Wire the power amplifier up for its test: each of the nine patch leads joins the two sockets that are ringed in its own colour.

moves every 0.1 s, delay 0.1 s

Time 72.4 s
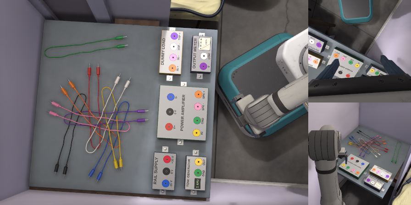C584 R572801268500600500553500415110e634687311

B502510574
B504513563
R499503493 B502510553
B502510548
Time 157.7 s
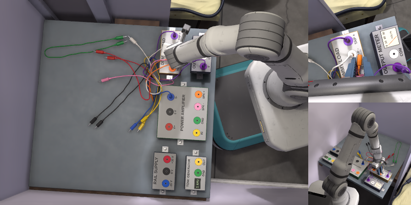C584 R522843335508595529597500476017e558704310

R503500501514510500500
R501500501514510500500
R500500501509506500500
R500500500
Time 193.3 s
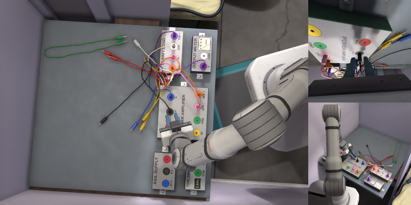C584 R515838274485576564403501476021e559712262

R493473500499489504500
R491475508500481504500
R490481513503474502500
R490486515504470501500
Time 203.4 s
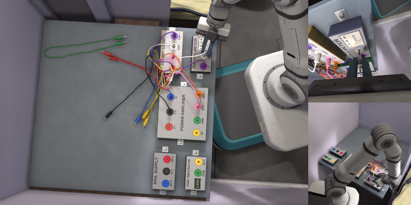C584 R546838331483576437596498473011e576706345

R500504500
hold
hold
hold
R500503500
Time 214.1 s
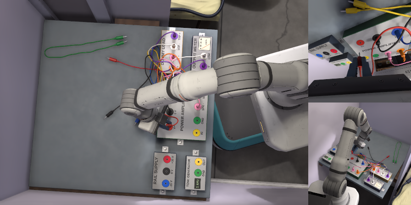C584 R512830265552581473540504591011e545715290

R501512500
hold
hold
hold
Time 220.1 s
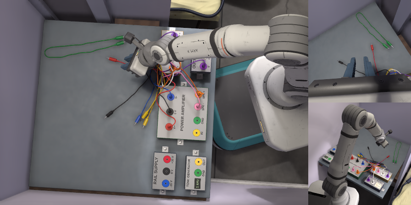C584 R473812318443582503535521591021e570696306

R496515507506501499500
R496514506506501499500
R495514506506501499500
R495513506505501499500
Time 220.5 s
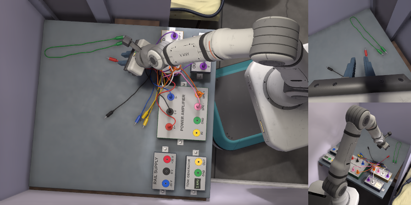C584 R471818322442580513536511593021e564700306

R496514507505501499500
R496523507505500497500
R496532506504501496500
R496531505502501496500
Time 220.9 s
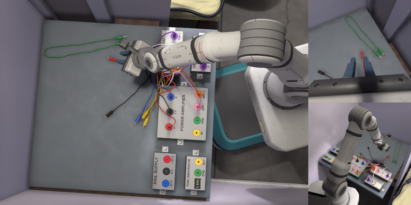C584 R469826325444581520537503593021e557704307

R498524502500500497500
R501512501500500498500
hold
R500500500
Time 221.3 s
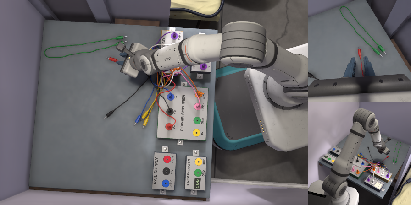C584 R468836326448583521538500593021e550710307

hold
R499501501
R492504504502500504500
R483508507503501509500
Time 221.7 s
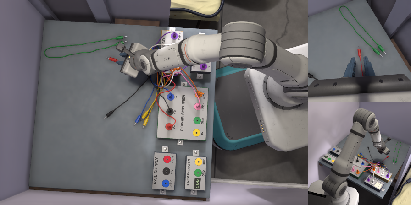C584 R468836326448583522538499593021e549710307

R480515508505501513500
R482521507506500515500
R488525503505500514500
R494527501504500512500
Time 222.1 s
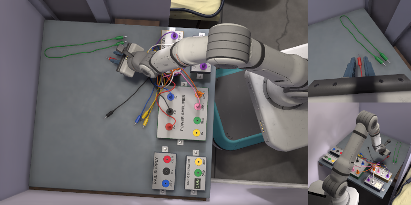C584 R460842330436571527539499592021e541718308

R498524500503500507500
R500519500
R500511500
R501506500
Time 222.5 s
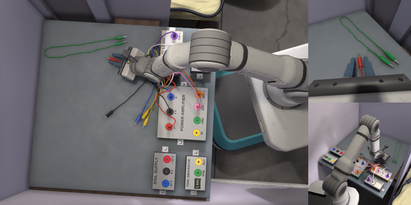C584 R458852330428563530539500592021e533728309

R500502500
R500501500
R500500500500500500479
hold
hold
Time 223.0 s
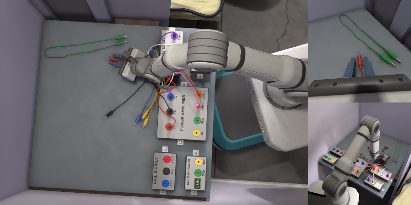C584 R459854330428563530539500592021e532730309

hold
hold
hold
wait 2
R501490498500500501500
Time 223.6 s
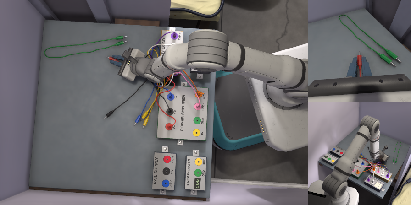C584 R459854330428563530539500592011e532730309

R503479495500499502500
R508469486498498501500
R512465477496497500500
R517465467494496497500
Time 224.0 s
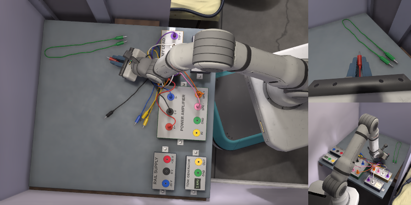C584 R460847327427562529537502593011e537723307

R521469460493495494500
R523473455491495492500
R524477453490495491500
R525480452489494489500
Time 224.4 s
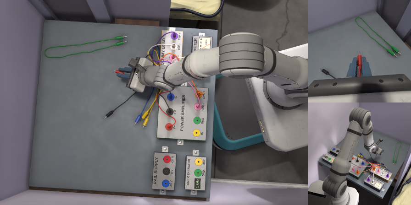C584 R469833311430569517532509594011e551709300

R526482450488494488500
R527485449488494486500
R527487448489494484500
R526488447489494482500
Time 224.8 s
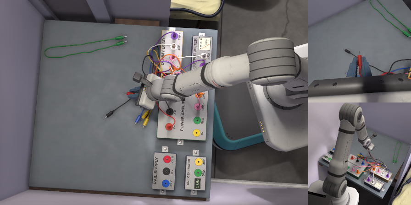C584 R480825290442582500527519594011e564700295

R526489445489494480500
R528492445490494477500
R528494446490494475500
R526497449492494473500
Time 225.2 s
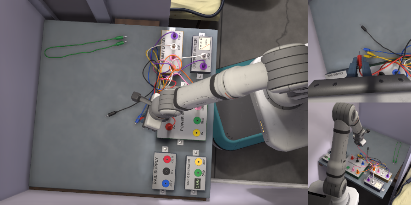C584 R492821268468593483525525593011e571697290

R525500452494494471500
R523504457496494470500
R520506462498495470500
R517511468500496470500
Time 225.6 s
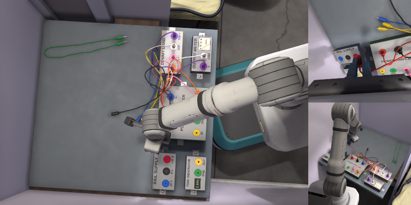C584 R503821248510596474527522594011e563702283

R515516474502496470500
R511523482503497475500
R507527489503498480500
R504525494502499488500
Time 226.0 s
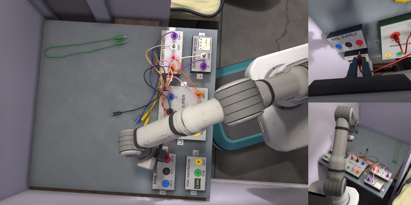C584 R509827237549584479528508596011e547717274

R502520498501500494500
R501510500
R501503500500500500500
R500500500
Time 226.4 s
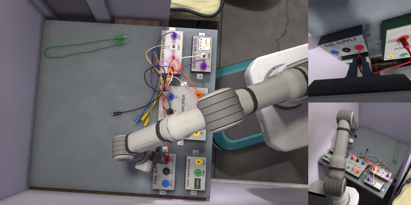C584 R510836235559578481528502596011e539727271

hold
R500500500
R501504500
R501508500501500499500
R501508500
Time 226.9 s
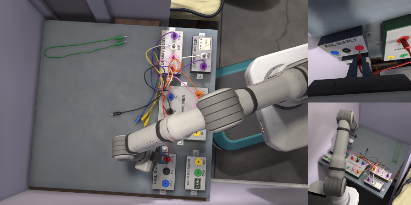C584 R510836235559578481528502596011e539727271

R500506499
R500504500
R500503500
R500502500
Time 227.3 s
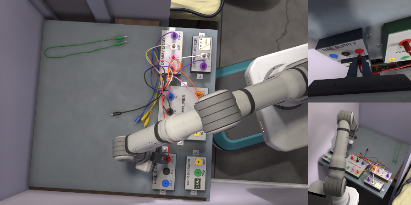C584 R511839235560578482528501596011e538729270

hold
hold
R500503500
R500506500
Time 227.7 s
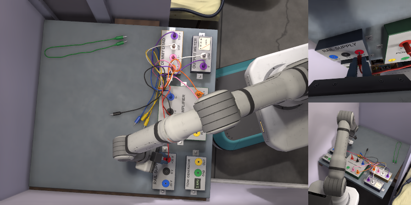C584 R510840235560578482528501596011e538729270

R500509500
R500510500
R500510500
R500512500
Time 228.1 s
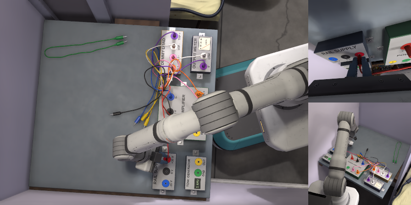C584 R510842235560578481528502596011e537731270

R500511500
R500508500
R500504500
R500499500
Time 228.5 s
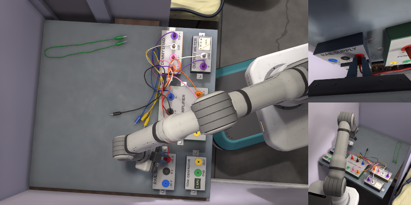C584 R510843235561577481528501596011e536732269

R500498500
hold
hold
R500500500
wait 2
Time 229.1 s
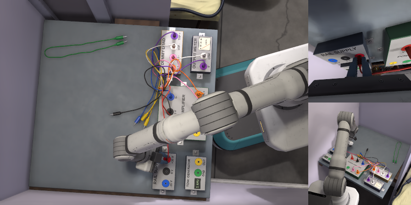C584 R511843235560578482528501596011e537731269

hold
R500500500500500500510
hold
hold
hold
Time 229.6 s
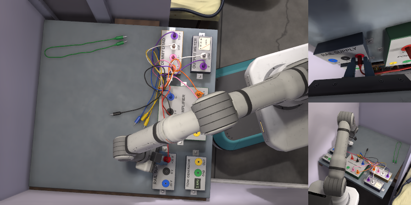C584 R510843235560578482528501596021e537731269

R499497501
R495492502
R491486503
R487481504
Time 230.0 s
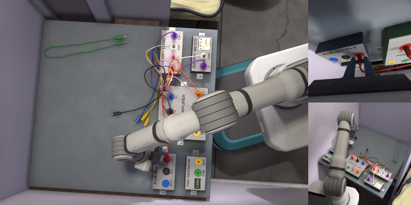C584 R509841235560578482528501596021e537731270

R486477506498500501500
R489472508494499505500
R492470511488498509500
R492473515481496513500
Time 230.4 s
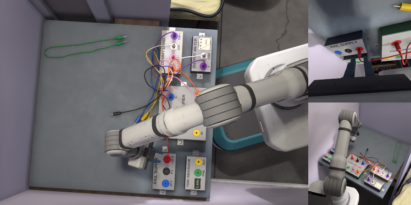C584 R504830238556580477527508596021e538727273

R491479518478494516500
R491484519478494518500
R492488519479493520500
R492491520482492522500
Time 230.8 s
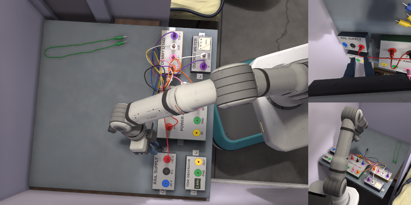C584 R500822245540580455513543589021e545715284

R492493521484492524500
R492494521487493525500
R493496521490492527500
R493497521493492528500
